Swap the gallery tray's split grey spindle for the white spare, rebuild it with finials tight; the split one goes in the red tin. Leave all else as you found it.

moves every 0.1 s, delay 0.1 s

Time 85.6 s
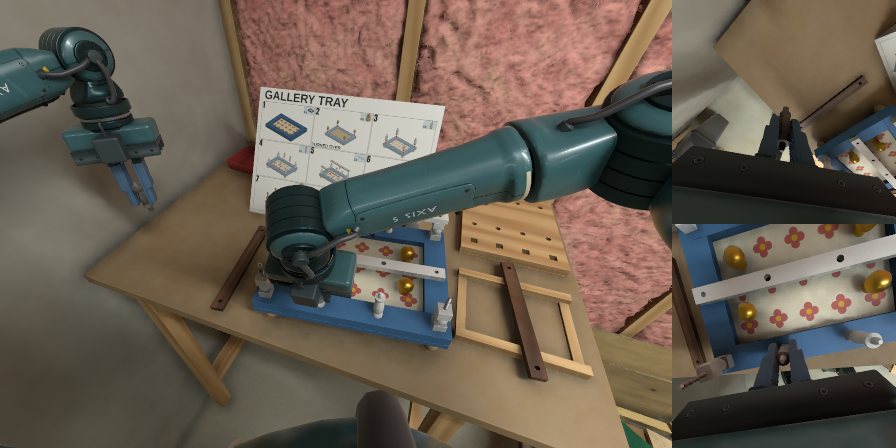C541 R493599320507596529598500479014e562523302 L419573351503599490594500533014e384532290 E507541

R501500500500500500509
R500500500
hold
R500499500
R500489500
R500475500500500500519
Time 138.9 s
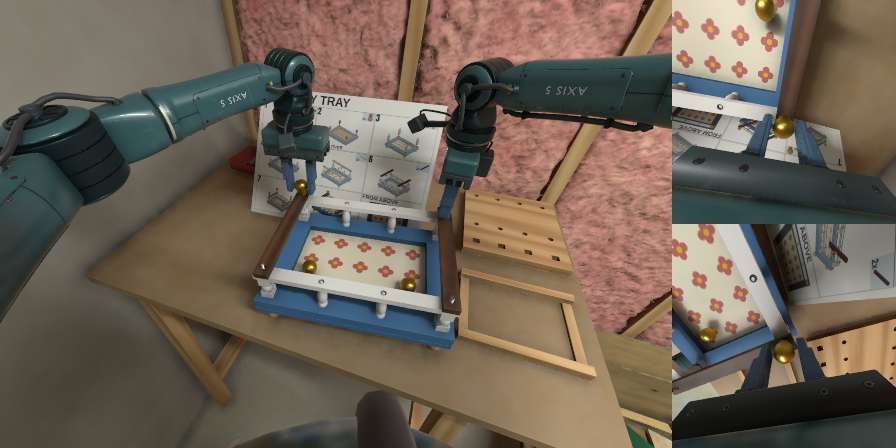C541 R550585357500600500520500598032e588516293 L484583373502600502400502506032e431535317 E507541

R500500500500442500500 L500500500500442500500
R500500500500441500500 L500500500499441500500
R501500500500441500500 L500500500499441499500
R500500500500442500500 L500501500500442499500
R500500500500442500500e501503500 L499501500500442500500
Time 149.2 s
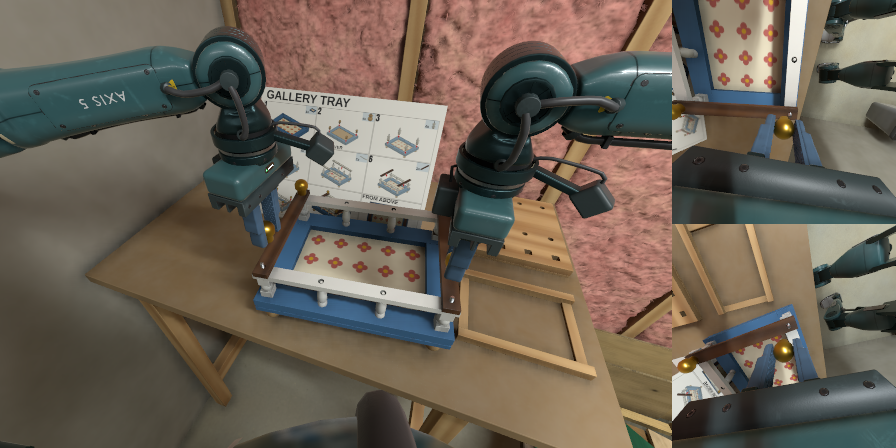C541 R538573311501600499485499401025e607516281 L475570326501600501481501402025e402526305 E507541

R503500496500449500500 L495501496500448500500
R502500496500450500500 L496501497500448500500
R502501496499450500500e502505499 L497502497500449500500e496494497
R502503497499449500500e502506500 L497504497500448500500
R501504498500449500500 L498505498500448500500
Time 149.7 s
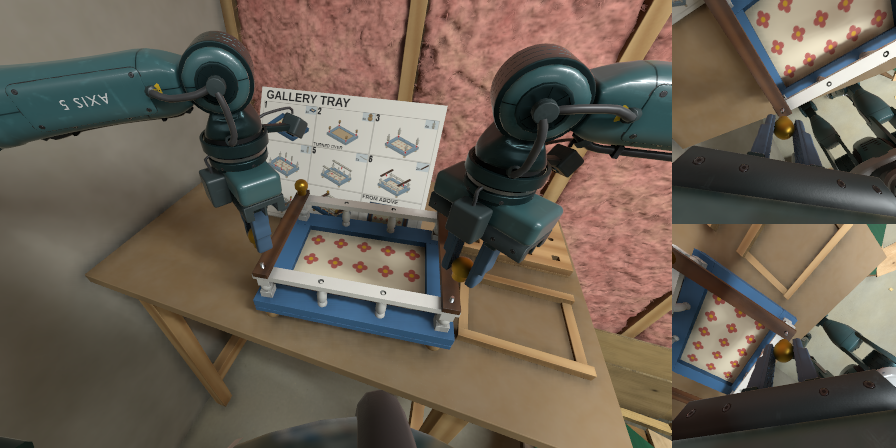C541 R539573309501600499573499432025e609520281 L473572324501600501572500431025e400524303 E507541

R501506498500452500500 L499506499500451500500
R501510499500467500500 L499510499500466500500
R500513500500482500500 L499513500500481500500
R500510500 L500510500500492500500
R500505500 L500505500
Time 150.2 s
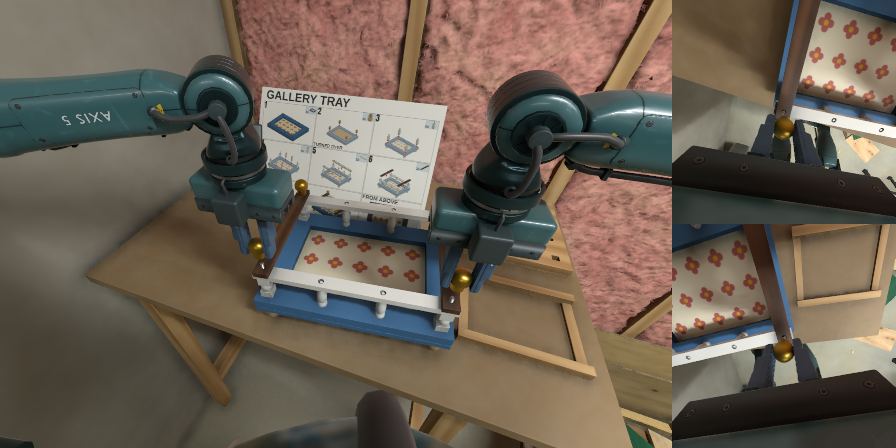C541 R539578308501600499598499478025e609525281 L472576324501600501598500479025e399525303 E507541

R500502499500500500500 L500502500
R500501499 L500501500500500500500
R500501500 L500501500
hold
hold
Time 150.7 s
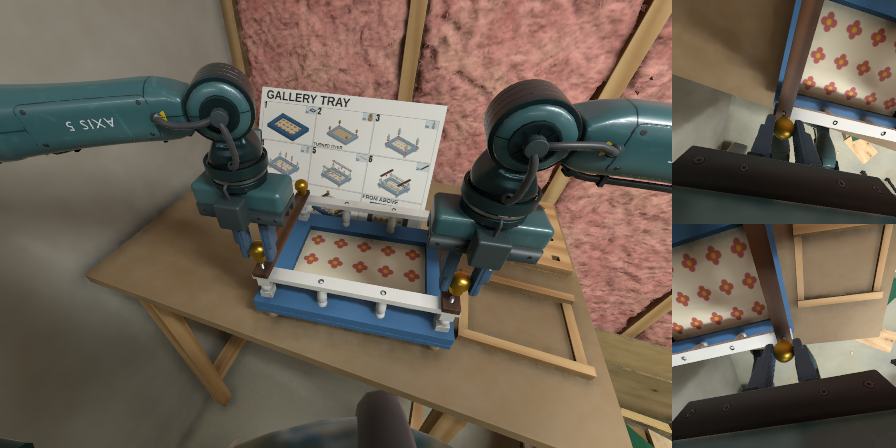C541 R539579308501600499598499478025e609525282 L472578323501600501598500479025e399526303 E507541

hold
R500501500501500500500 L500501501
R500503500 L499503501
R500504499 L499504501
R500504500e501498499 L500504501
R500505500 L500504500
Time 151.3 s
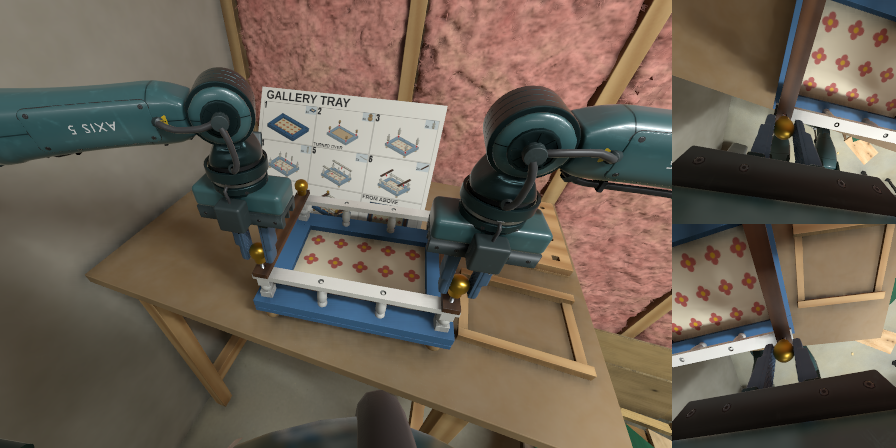C541 R539580308501600500598499478025e610526281 L472579324501600501598500479025e399527303 E507541

R500505500 L500505500
R500505500 L500505500
R500504500 L500505500
R500504500 L500504500
R500505500 L500504500
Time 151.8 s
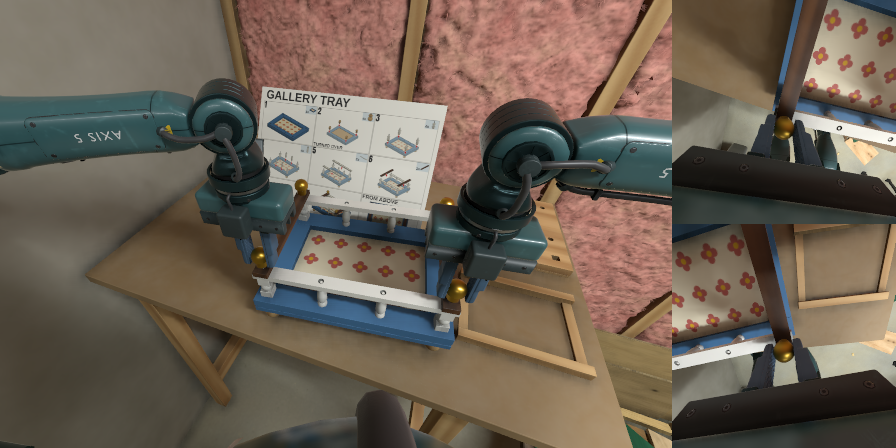C541 R539583308501600500598499478025e610526282 L472582324501600501598499479025e399528303 E507541

R500504500 L500503500
hold
R500500500 L500500500
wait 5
R501500500500524501500 L500500500500524500500
R501500500500549501500 L500501500500549500500
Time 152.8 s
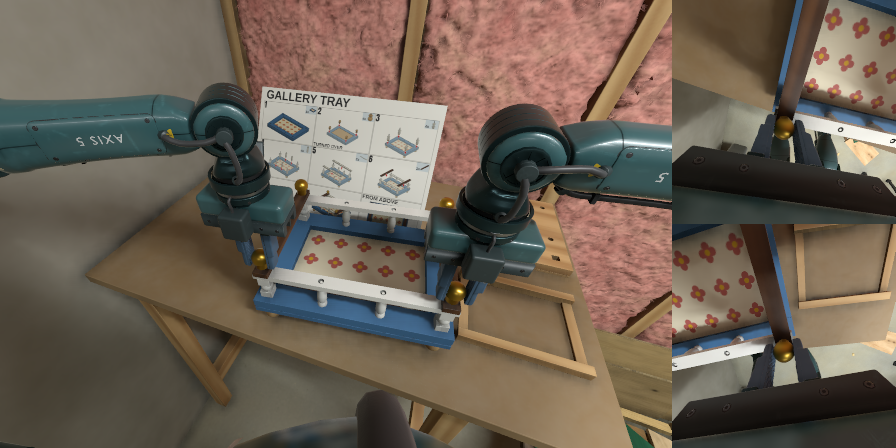C541 R539584308501600500596499473025e610527281 L472582324501600501597500474025e399529303 E507541

R500500500500557500500 L500501500500557500500
R500500500500557500500e500493499 L500501500500558500500
R500500500500558500500 L500501500500558500500
R500500500501558500500 L500501500500558500500e500501500
R500500500501558500500 L500501501500558500500
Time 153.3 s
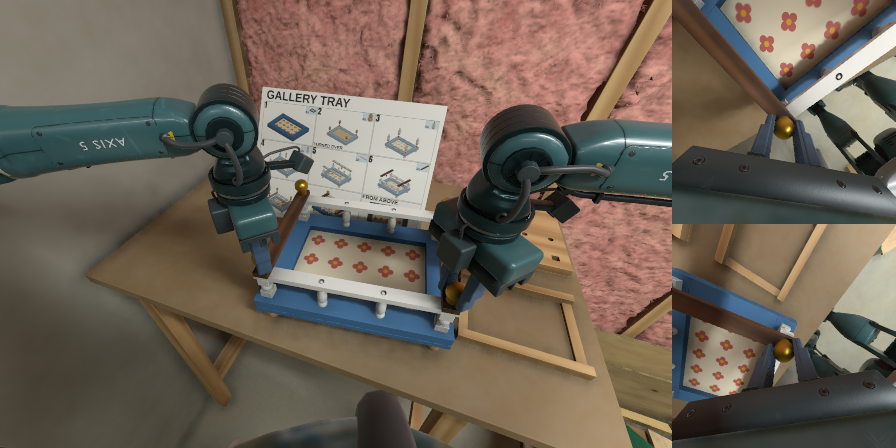C541 R539584308500600500521500402025e610524281 L472583324501600501522501402025e399531304 E507541

R500500500500558501500e500494498 L500501501500558500500
R500500500501558501500 L500501501500558500500
R500500500501558500500 L500501501500558499500
R500500500500559500500 L500501501500559499500e498501499
R500500500500558500500 L500501501501558500500
